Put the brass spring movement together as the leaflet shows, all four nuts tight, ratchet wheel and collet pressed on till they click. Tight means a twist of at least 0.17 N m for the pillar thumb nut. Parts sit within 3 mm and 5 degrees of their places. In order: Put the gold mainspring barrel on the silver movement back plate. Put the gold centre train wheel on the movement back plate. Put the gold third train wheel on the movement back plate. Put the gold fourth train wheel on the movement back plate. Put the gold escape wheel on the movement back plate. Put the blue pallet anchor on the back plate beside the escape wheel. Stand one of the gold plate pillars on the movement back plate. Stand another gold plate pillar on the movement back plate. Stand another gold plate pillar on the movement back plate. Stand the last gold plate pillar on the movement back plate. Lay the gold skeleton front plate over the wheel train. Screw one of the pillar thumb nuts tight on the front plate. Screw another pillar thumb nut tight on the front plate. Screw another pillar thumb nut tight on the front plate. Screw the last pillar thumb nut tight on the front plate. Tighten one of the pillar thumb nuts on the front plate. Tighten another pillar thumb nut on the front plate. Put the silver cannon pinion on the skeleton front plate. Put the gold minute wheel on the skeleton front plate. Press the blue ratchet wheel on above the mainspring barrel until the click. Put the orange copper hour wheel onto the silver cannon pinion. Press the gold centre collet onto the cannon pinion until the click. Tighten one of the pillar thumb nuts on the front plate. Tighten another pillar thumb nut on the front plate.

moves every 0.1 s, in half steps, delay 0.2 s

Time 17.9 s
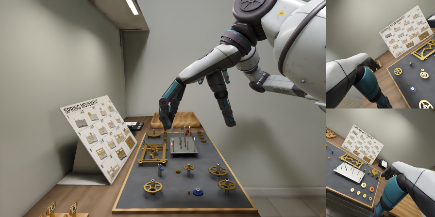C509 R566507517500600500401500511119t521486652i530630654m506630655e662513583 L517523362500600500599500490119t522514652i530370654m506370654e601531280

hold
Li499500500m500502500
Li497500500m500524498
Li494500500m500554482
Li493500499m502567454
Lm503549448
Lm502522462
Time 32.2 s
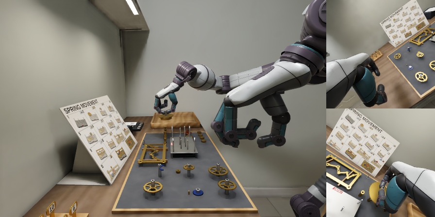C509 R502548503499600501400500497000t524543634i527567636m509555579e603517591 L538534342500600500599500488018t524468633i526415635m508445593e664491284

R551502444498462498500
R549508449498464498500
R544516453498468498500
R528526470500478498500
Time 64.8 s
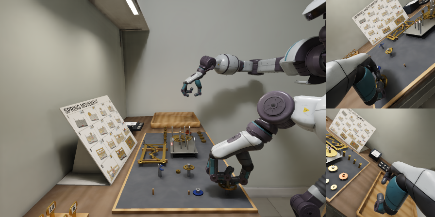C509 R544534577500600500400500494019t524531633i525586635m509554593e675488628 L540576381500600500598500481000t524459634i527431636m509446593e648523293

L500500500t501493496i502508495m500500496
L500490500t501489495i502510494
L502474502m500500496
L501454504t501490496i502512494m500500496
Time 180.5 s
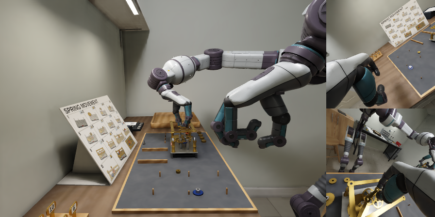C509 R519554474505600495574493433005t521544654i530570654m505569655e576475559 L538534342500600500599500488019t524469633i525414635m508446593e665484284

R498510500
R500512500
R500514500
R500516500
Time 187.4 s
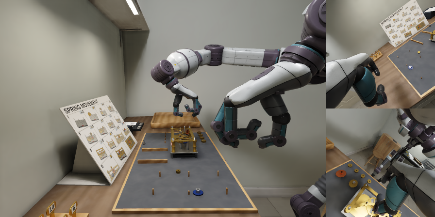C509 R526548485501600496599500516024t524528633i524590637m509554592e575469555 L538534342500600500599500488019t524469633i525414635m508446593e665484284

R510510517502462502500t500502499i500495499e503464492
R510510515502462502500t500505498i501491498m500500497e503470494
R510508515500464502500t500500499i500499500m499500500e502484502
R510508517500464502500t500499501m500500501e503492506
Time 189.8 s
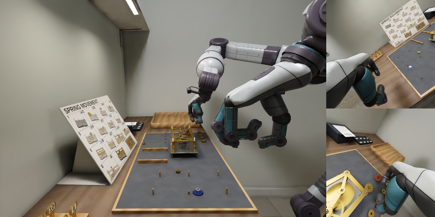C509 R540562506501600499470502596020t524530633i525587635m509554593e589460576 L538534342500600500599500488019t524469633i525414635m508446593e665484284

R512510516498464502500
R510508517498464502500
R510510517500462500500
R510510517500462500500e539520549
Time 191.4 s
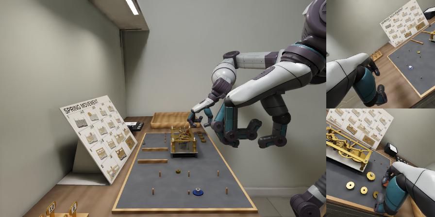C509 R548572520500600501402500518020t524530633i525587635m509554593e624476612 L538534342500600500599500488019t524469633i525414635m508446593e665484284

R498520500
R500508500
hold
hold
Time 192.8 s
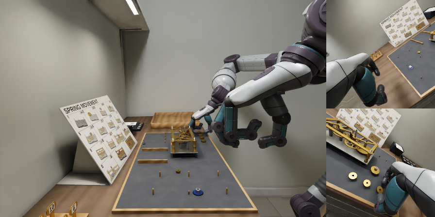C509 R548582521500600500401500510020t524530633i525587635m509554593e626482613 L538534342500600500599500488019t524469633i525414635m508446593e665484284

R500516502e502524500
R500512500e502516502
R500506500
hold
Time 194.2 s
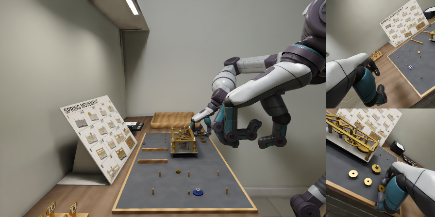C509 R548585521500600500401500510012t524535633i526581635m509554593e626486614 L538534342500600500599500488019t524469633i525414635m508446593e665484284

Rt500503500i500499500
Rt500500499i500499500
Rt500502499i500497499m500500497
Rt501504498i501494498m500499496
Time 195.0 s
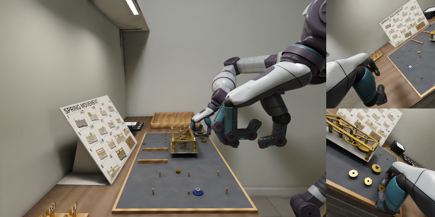C509 R548585521500600500401500510008t524537633i526577635m509553589e626486614 L538534342500600500599500488019t524469633i525414635m508446593e665484284

R497474496t500502499i500498499m500500496
R488454488500502498500m500500496
R474438475499504494500m500501497
R460432459499506490500
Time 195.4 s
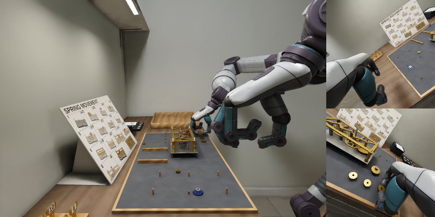C509 R547580520501600500401501511009t524536633i526577635m509554583e626484613 L538534342500600500599500488019t524469633i525414635m508446593e665484284

R451434450498506488500m500501499e437456456
R446434445500506488500i500497499e430448449
R446434447500506488500 Le500502500
R451448450498506488500
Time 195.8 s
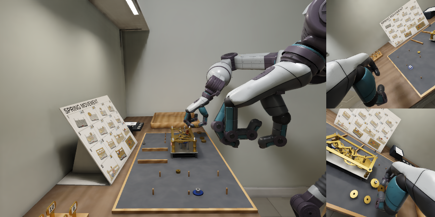C509 R539567512507600498401507515009t524536633i526577635m509555582e618478608 L537534342500600500599500488019t524469633i525414635m508446593e665484284

R453460454499506490500
R474498473t501503499i501496498m500501499
R488514490t500502499i500497499
R498518500t500503499
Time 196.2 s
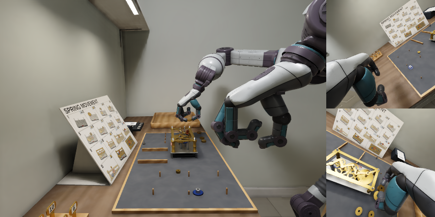C509 R529558501516599497403516519010t524536633i526577635m509555581e603469595 L538534342500600500599500488019t524469633i525414635m508446593e665484284

Rm500500501
hold
hold
Rt501502500
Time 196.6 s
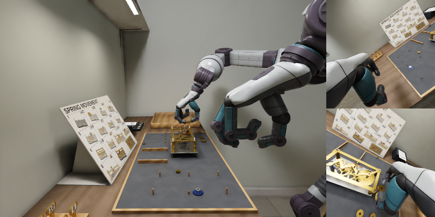C509 R529560501515599497403516519010t524536633i526577635m509556581e603470595 L538534342500600500599500488019t524469633i525414635m508446593e665484284

hold
hold
Rt500504499i500496499
hold
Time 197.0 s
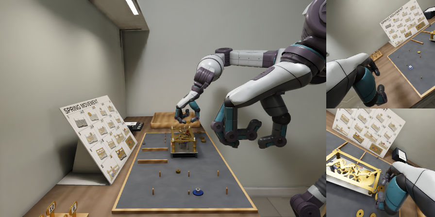C509 R529560501515599497403516519010t524536633i526577635m509556581e603470595 L538534342500600500599500488019t524469633i525414635m508446593e665484284

hold
R503502495501500506500
R505506489500500512500
R506508487500500516500
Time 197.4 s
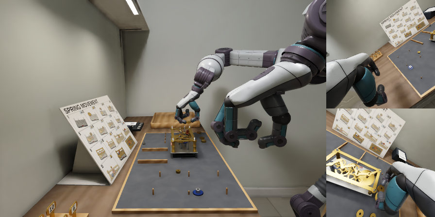C509 R529560501514599498403514519010t524536633i526577636m509556581e603470595 L538534342500600500599500488019t524469633i525414635m508446593e665484284

R506506487502500516500
R505506489502500512500
R503504494501500508500
R502504498
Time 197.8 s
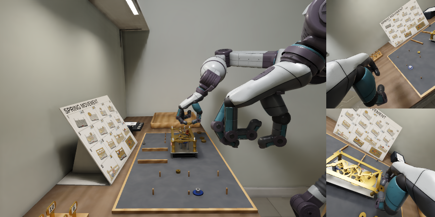C509 R530562498503600498402503519010t524536633i526577636m509556581e602472595 L538534342500600500599500488019t524469633i525414635m508446593e665484284

R500504500500502500500
R500508500500510500500
R500508500500520500500
R500508500500526500500
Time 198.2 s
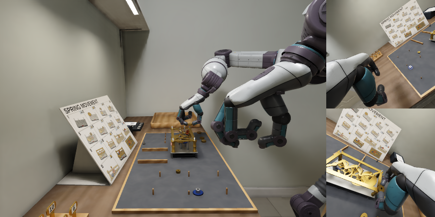C509 R530563498502600498402502522010t524536633i526577635m509556581e601473594 L538534342500600500599500488019t524469633i525414635m508446593e665484284

R502510498500526500500i501496498
R502508498500524500500t501505499i501495498m500500499
R502504500502518500500t501504499i501496498
R502500500502510500500t501505498i501495498m500500498
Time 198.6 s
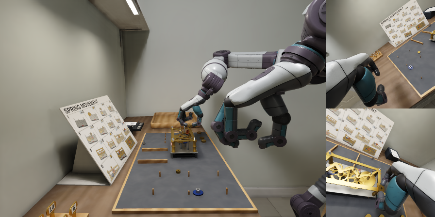C509 R530565498501600498408502540010t524536634i526577635m509556581e598475591 L537534342500600500599500488019t524469633i525414635m508446593e665484284

Rt501504498i501496498
Rt501503499
Rt501504499
R500500500t500503499
R500500500500502500500t500501500i500499500
R500500500500504500500t500499500i500501500
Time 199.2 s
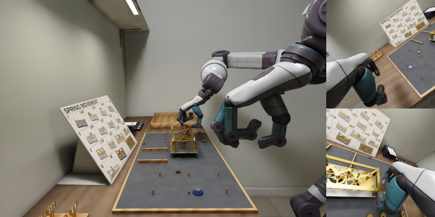C509 R530565498501600498410502544009t524537633i527577635m509556580e596475590 L538534342500600500599500488019t524469633i525414635m508446593e665484284

hold
Rt500499500i500501500
R500500500502498502500i500501500
R502498498t500496500i499503500
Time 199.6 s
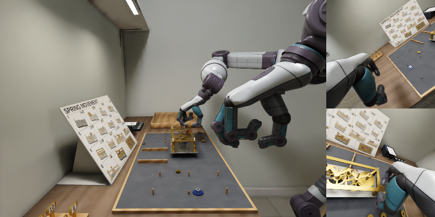C509 R530565498501600498411502545011t524535634i527578635m509556580e596475589 L538534342500600500599500488019t524469633i525414635m508446593e665484284

R510498497502498502500t500494501i499504500
R516500496t501497500
R519500503
R522500513t500502499
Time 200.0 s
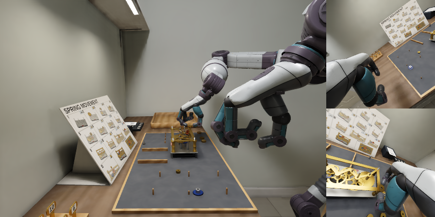C509 R531564497500600500410500544018t523531634i526583636m509556580e596475589 L538534342500600500599500488019t524469633i525414635m508446593e665484284

R528502514i501497499e514492514
R522500513i501496499e512494510
R481500523i501496498e512498512
R440500533i501497499
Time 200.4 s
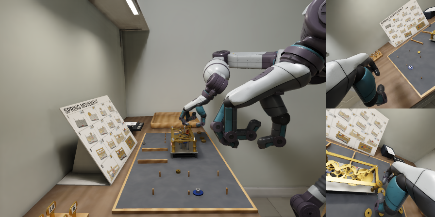C509 R536565500500600500410500544018t524532633i526584636m509556580e599474592 L537534342500600500599500488019t524469633i525414635m508446593e665484284

R449500511i500501500m500499505
R485504482i499502501m500499509
R497500464m500499509
R488498461t503500500m500500506
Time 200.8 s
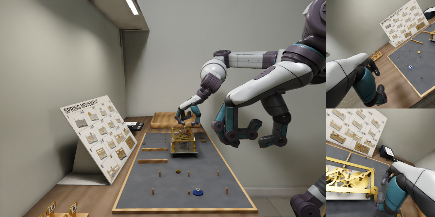C509 R528565503500600500410501544016t523532633i527582635m509555582e598475591 L537534342500600500599500488019t524469633i525414635m508446593e665484284

R473500467
R468502476t506502500
R506504473t504504499
R552504468t502503499e490496489
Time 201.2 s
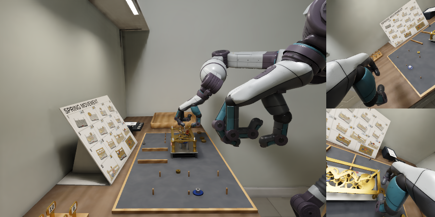C509 R526564496500600500410500544019t524530635i526583635m509554590e593475586 L538534342500600500599500488019t524469633i525414635m508446593e665484284

R547500491t499501499m500500501e502494502
R517496520t498500500m500500502
R507498535t498499500
R516502540
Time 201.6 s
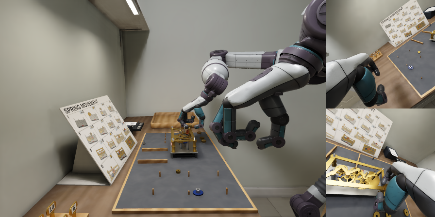C509 R532564492499600500410499544016t526534633i526584636m509554590e593474586 L537534342500600500599500488019t524469633i525414635m508446593e665484284

R529502532i500496498
R530500524i500495498
R486498528i501495498
R442500532i500498499
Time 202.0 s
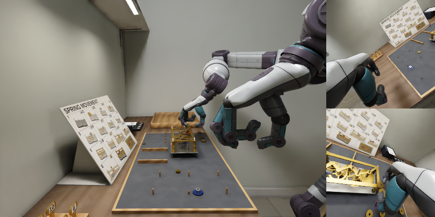C509 R535565499500600500410500544017t524532633i525586636m509554592e599475592 L537534343500600500599500488019t524469633i525414635m508446593e665484284

R451502509i500501500m500500501
R483502482e481494478
R495500466i500501501
R488500461
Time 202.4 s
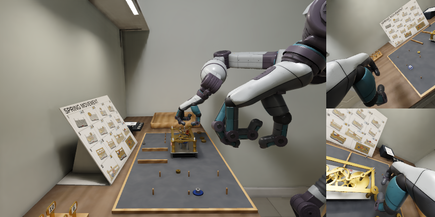C509 R528565503500600500410501544016t522533633i526583634m509554592e598474591 L537534342500600500599500488019t524469633i525414635m508446593e665484284

R473500463t507500500
R468502472t508502499
R506506473
R554504470t501502499
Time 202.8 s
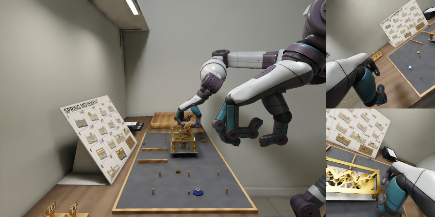C509 R526564496500600500410500544018t523530635i526584635m509554593e593474585 L538534342500600500599500488019t524469633i525414635m508446593e665484284

R549498491t499500500
R517496520t498500500
R507500535e524492527
R516500542
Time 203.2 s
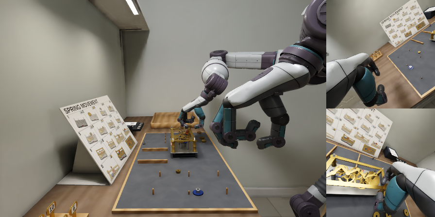C509 R532564492499600500410500544016t526533633i526585636m509554593e593475586 L538534342500600500599500488019t524469633i525414635m508446593e665484284

R531500534i499495498
R532502526i500493498
R486500526i500493498
R442500530i500497499
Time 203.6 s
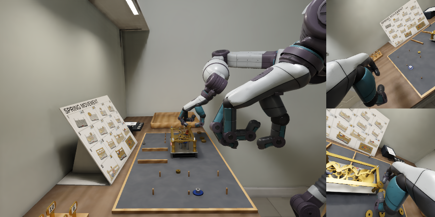C509 R535565500500600500410500544017t525533633i525586636m509554593e599474592 L537534343500600500599500488019t524469633i525414635m508446593e665484284

R451502509i500501500
R483502482
R495500466
R488498461e471496470
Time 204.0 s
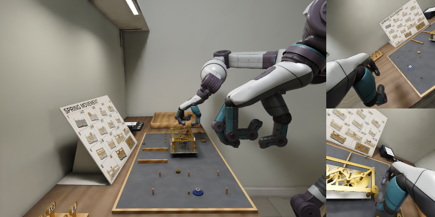C509 R528565503500600500410501544015t522533633i526582635m509554593e598475591 L537534342500600500599500488019t524469633i525414635m508446593e665484284

R473500467t505500500e471494468
R470502476t505501499
R508504473
R554504470t501501499
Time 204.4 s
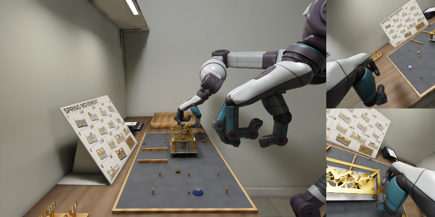C509 R526564496500600500410500544018t524531635i526583635m509554593e593474585 L538534342500600500599500488019t524469633i525414635m508446593e665485284

R549500491t499500500
R517498520t498500500
R507500537i499500500
R515500546
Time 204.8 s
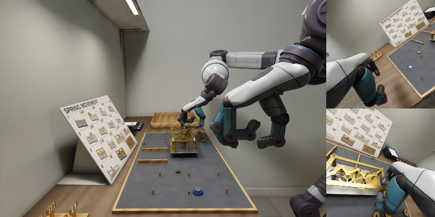C509 R532564492499600500410500544016t526533633i527584635m509554593e593475585 L538534342500600500599500488019t524469633i525414635m508446593e665485284

R530500542e528494528
R533502532
R490500530i500494499
R444502530i500495499
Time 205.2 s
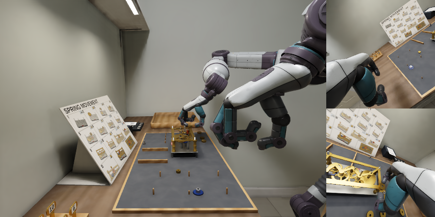C509 R535564500500600500410500544018t524533633i525588636m509554593e599474592 L537534343500600500599500488019t524469633i525414635m508446593e664484284

R449500507i500499499
R483502480
R495500464i500501500
R484500460t507501500
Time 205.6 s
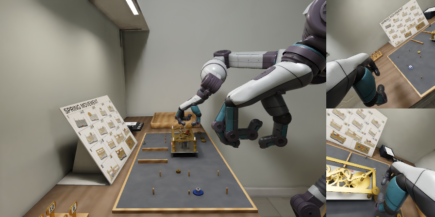C509 R528564503501600500410501544016t519532633i526583635m509554593e598474592 L537534342500600500599500488019t524469633i525414635m508446593e665484284

R469502466t508502499
R468504476
R510504472e483494478
R558500470t499500500e490492485
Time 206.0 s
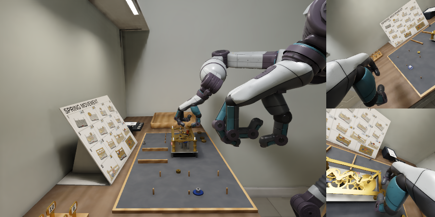C509 R525564496500600500410500544016t525532633i526583635m509554593e593475585 L538534342500600500599500488019t524469633i525414635m508446593e665484284

R551496491t498500500
R517498518
R498500527
R496504527
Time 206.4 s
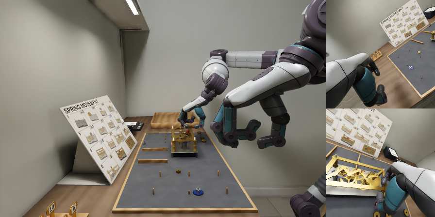C509 R532564493499600500410499544015t525533633i526583635m509554593e593474586 L538534342500600500599500488019t524469633i525414635m508446593e665484284

R495502525
R493502521
Ri499500500
hold
